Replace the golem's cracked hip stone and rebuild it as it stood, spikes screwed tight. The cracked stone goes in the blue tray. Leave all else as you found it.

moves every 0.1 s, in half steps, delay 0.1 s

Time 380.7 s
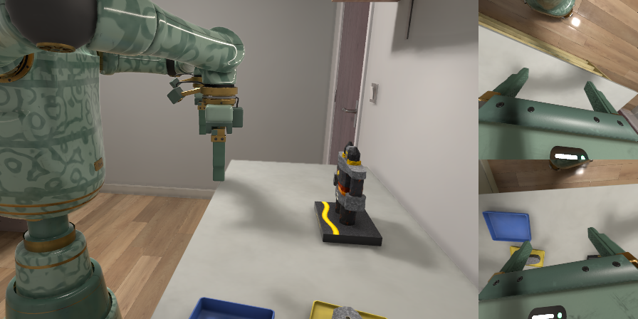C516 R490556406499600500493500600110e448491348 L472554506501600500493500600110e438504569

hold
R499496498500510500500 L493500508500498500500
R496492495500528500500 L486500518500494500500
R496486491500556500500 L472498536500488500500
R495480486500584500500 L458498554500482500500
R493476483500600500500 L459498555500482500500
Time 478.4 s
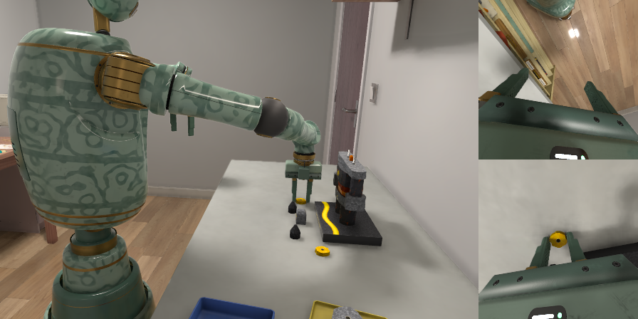C516 R551611503500600500599500489033e516534444 L444568568501600501433500574110e382510606

R499502498500500500514
hold
hold
hold
R500494500
R500482500
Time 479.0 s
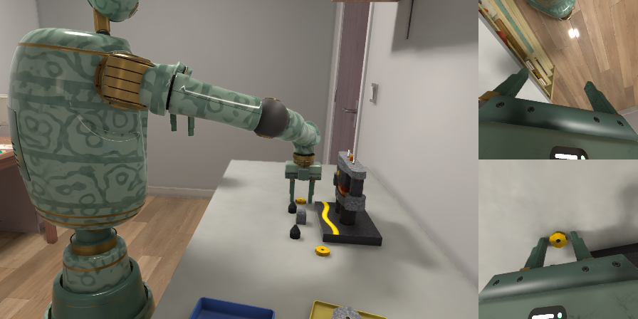C516 R551611503500600500599500489047e516534443 L444568568501600501433500574110e382510606

R500464500
R499436498
R499412498
R499400498e511452484
R499398498
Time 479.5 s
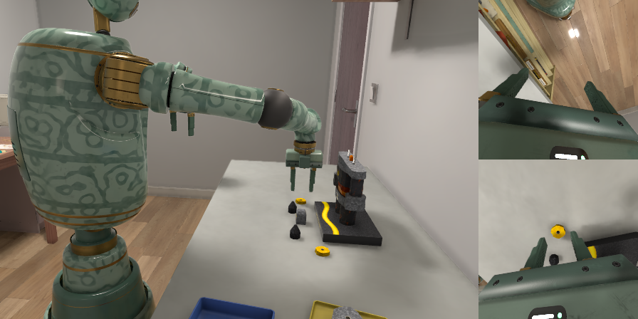C516 R551596503501600501599499489047e519525440 L444568568501600500433500574110e382510606

R504396489
R511394477498498501503
R521402462
R531412447500500500504
R540426430
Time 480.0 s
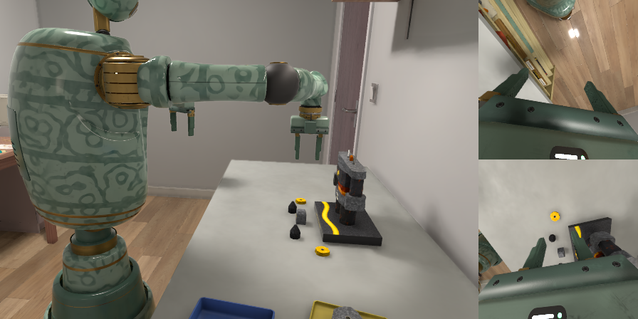C516 R554570498500600500599500490053e520510432 L444568568501600500433500574110e382510606

R545438419498500501504
R549452414
R552462412500500500503
R554474408
R552482412
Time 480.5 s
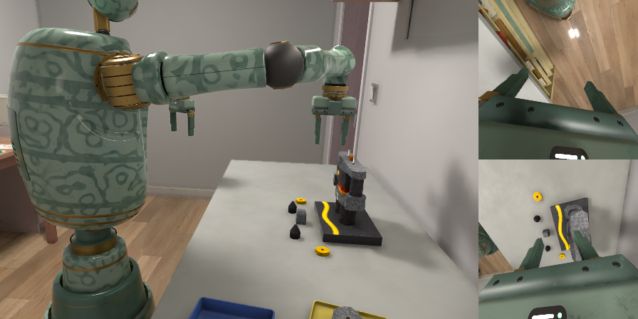C516 R565557479500600501599500490060e520504422 L444568568501600500433500574110e382510606

R539498431
R525508457
R512508479
hold
hold
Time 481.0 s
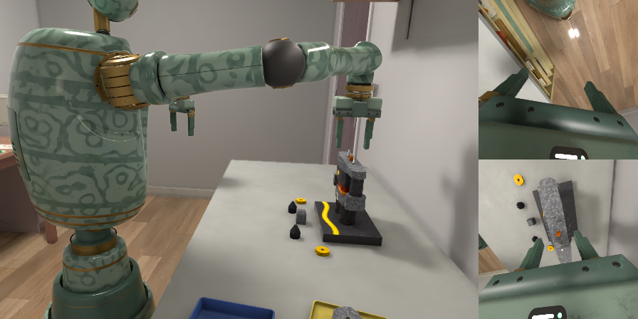C516 R574556463500600501599500490060e519504416 L444568568501600501433500574110e382510606

hold
hold
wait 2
R499512498
R499526498498502501500
R499542498
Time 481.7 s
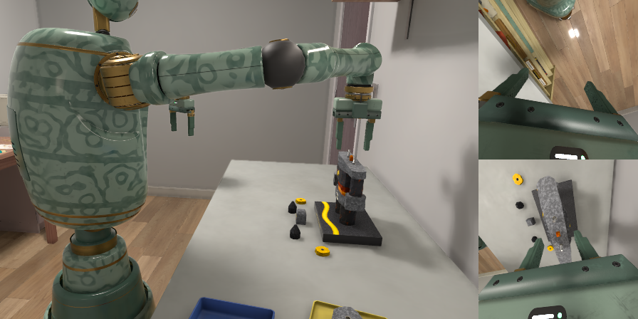C516 R574559463500600500599500489060e519505416 L444568568501600501433500574110e382510606

R499550498500500500500
R499540498
R499522498
R498508501
R498502501
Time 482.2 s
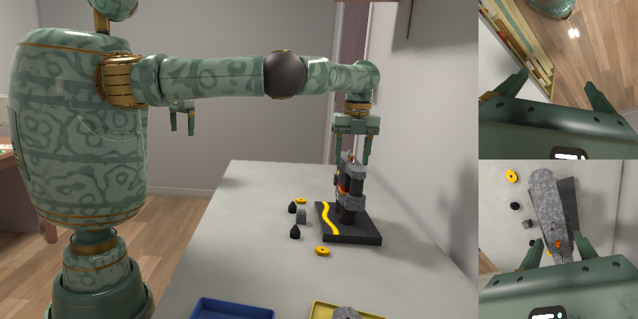C516 R574567463500600500599500489060e519509416 L444568568501600501433500574110e382510606

hold
R499498498500500500478
hold
hold
R499498498500500500494
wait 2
R499480498
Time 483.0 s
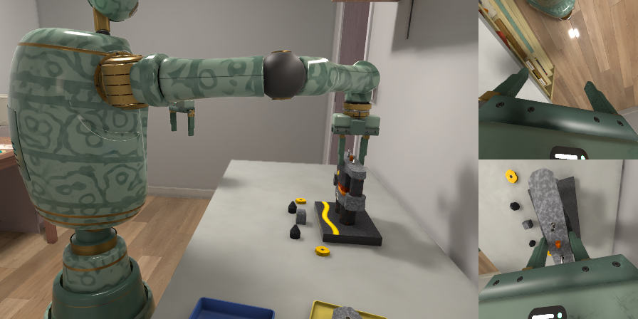C516 R574567463500600500599500489042e519509416 L444568568501600501433500574110e382510606

R499458498
R500426500
R496404501
R477416502
R456446505
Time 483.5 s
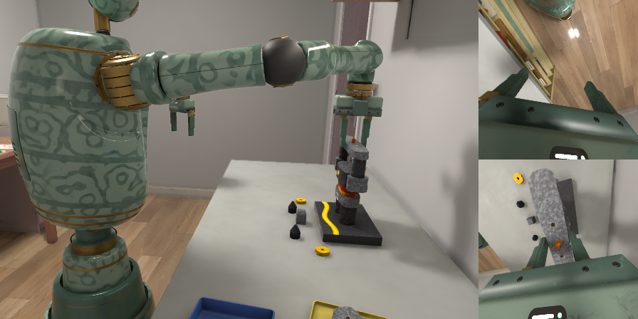C516 R573551463500600500599500489041e518501416 L444568568501600501433500574110e382510606

R432482506
R416504507
R419516508
R432522508
R433532507
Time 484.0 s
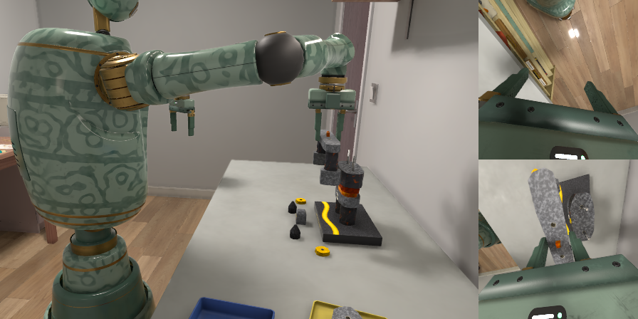C516 R555553465500600500599500489041e516503404 L444568568501600500433500574110e382510606

R426546508
R420554507
R419556508
R422560508
R426564508
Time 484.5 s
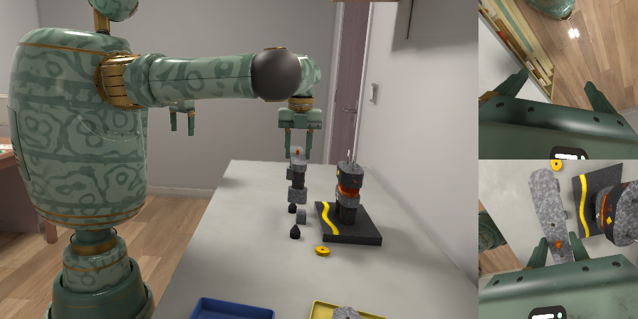C516 R535568467500600500599500489041e514510398 L444568568501600500433500574110e382510606

R438570506
R451574504
R471570501
R488558501
R497538500
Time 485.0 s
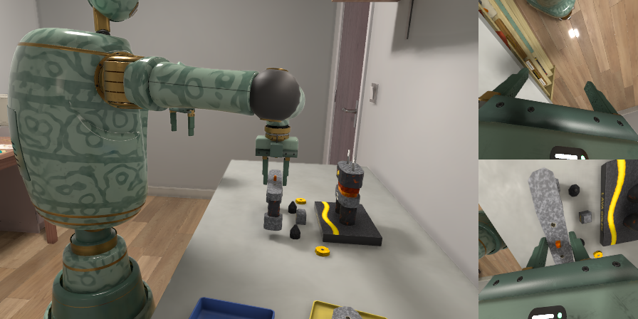C516 R525587468500600500599500489041e514519398 L444568568501600501433500574110e382510606

R497520500
R497504500
hold
hold
R500504500500500500519
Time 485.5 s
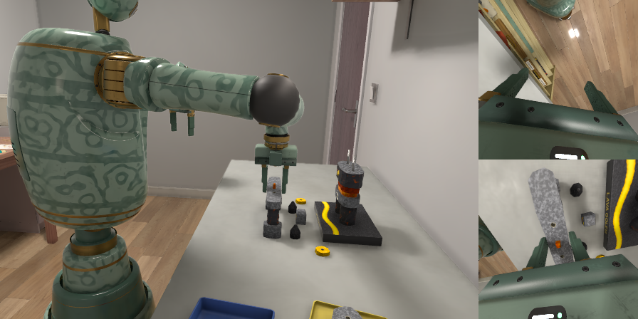C516 R525590468500600500599500489042e515520399 L444568568501600501433500574110e382510606

hold
hold
hold
R499496498
R499482498
R502464499
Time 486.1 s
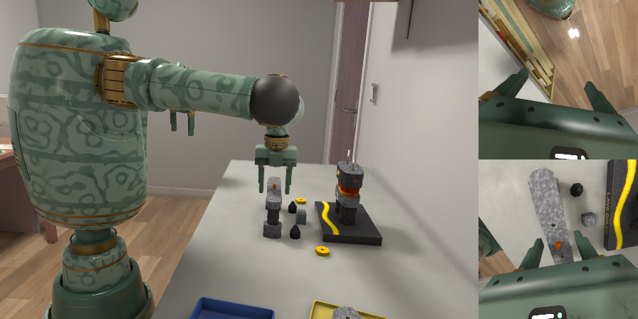C516 R525589468500600500599500489061e514520399 L444568568501600501433500574110e382510606

R522446496500500500503
R546438495500500500505
R570436493
R583440491
R590444491
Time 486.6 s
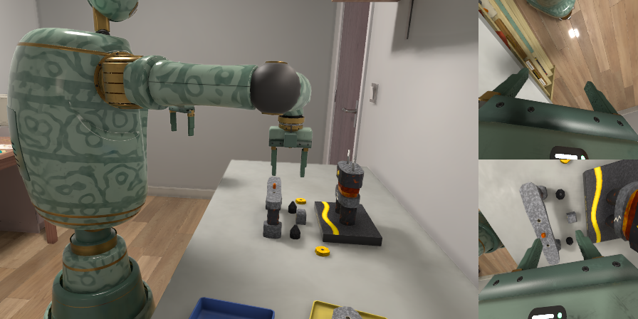C516 R538574467500600500599500489066e515513399 L444568568501600501433500574110e382510606

R592448489499500498505
R594448490
R594450490500500500503
R594454490
R590458491499500498500
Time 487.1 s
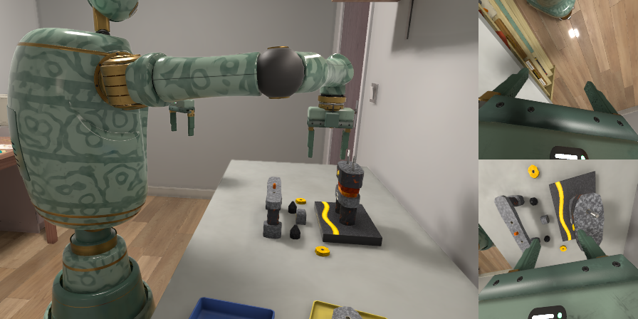C516 R563561464499600501599501489074e517507408 L444568568501600501433500574110e382510606

R571468492
R548478494
R522490496
R508496497
hold
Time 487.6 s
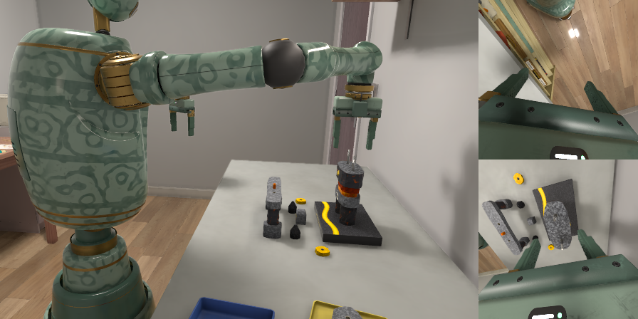C516 R574556463500600500599500489074e519504416 L444568568501600501433500574110e382510606

hold
hold
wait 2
R498522501
R498548501
R500574500
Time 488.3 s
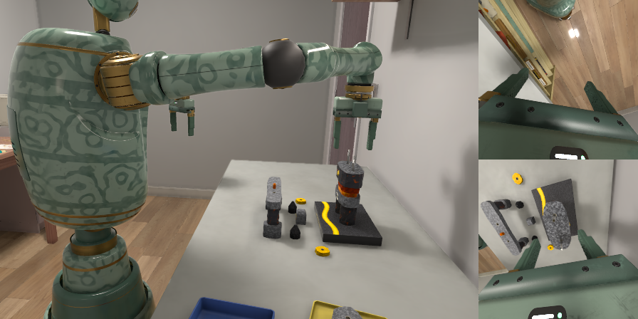C516 R574559463500600500599500489074e519506416 L444568568501600501433500574110e382510606

R502582499
R499562498
R499532498
R497510500
hold
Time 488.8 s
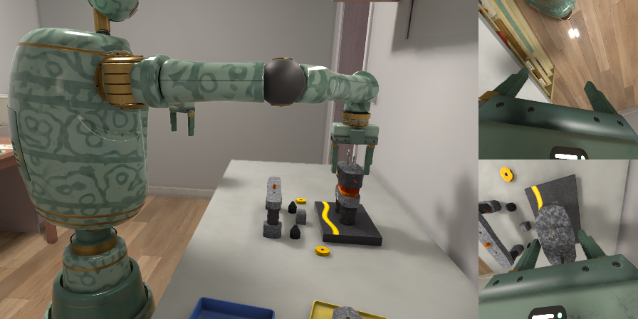C516 R574574463500600500599500489074e519513416 L444568568501600501433500574110e382510606

R500498500
hold
R500498500500500500484
hold
hold
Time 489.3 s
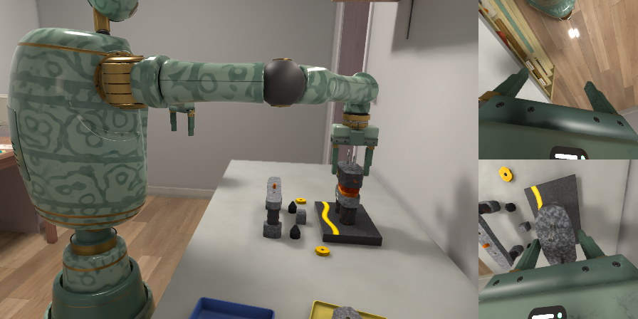C516 R574574463500600500599500489062e519513416 L444568568501600501433500574110e382510606

hold
R499498498500500500494
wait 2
R499484498
R499464498
R498432501
R498408501
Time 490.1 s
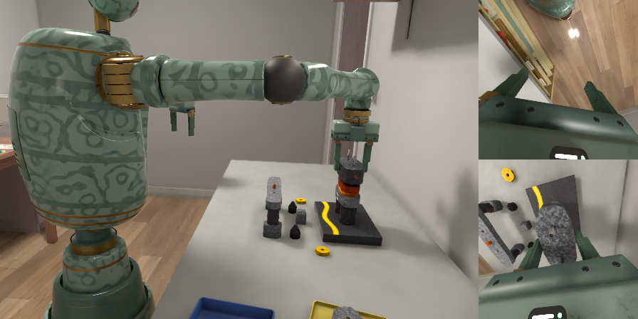C516 R574568463500600500599500489062e519510416 L444568568501600501433500574110e382510606

R498396501
R498404494
R496424471
R493448443
R491476414
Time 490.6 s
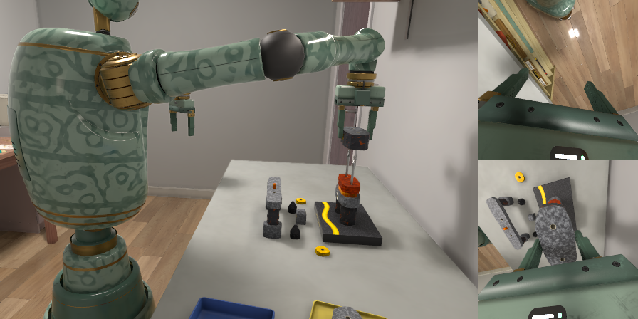C516 R574548459500600500599500489062e518500415 L444568569501600500433500574110e382510606

R491502397
R490526396
R491542400
R489560408
R491570417
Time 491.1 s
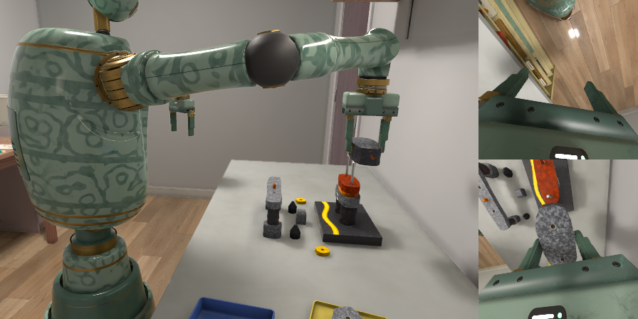C516 R571555431500600500599500489062e511504392 L444568568501600500433500574110e382510606

R492582432
R493590443
R494596455
R495598464
R496602471
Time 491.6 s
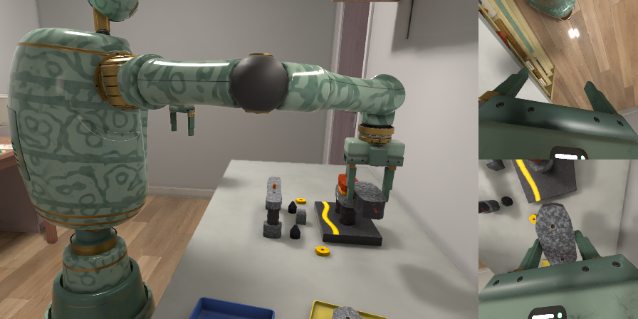C516 R570580417500600500599500489062e507514384 L444568568501600501433500574110e382510606

R497604480
R499604488
R499594496
R499564498
R498532501
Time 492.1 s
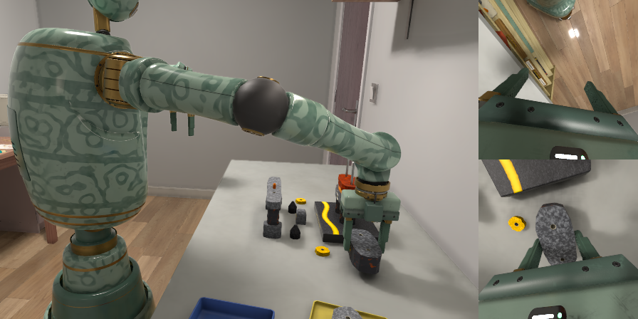C516 R569605413500600500599500489062e508522387 L444568568501600501433500574110e382510606

R498514501
R498510501
hold
hold
hold
R498506501500500500513
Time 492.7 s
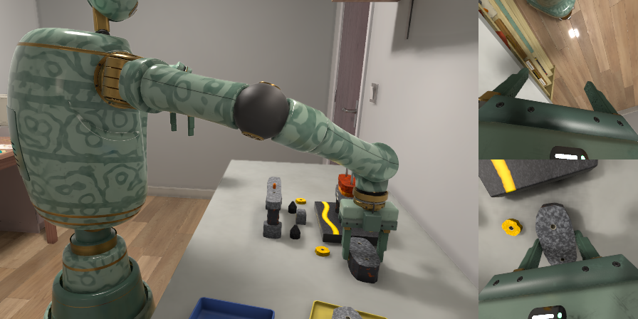C516 R569608414500600500599500489062e509523387 L444568568501600501433500574110e382510606

hold
R500502500
hold
R499484498
R499460498
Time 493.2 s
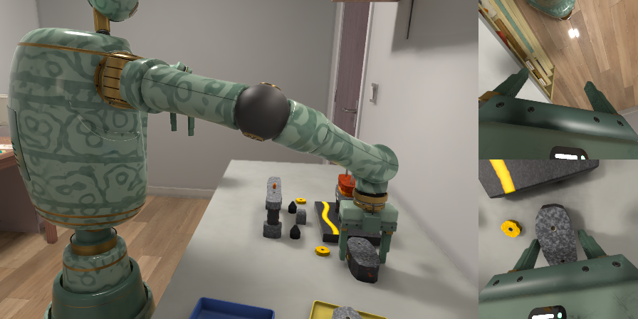C516 R569608414500600500599500489075e509524388 L444568568501600501433500574110e382510606

R501438512507500500500
R503422535519500499500
R504418556528500497497
R505420571535500497500
R506424575538500497500
